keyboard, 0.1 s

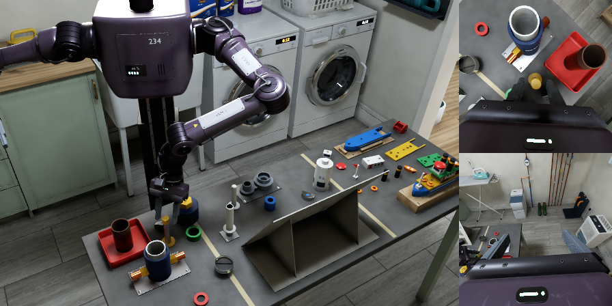R -588 630 800, 44 52 -73, -86 0 -51, 110. L -187 992 927, -14 93 -35, -93 0 37, 46. Base. Camera 1107, 1 62 78, 100 -1 0

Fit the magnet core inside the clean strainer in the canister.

L> x39
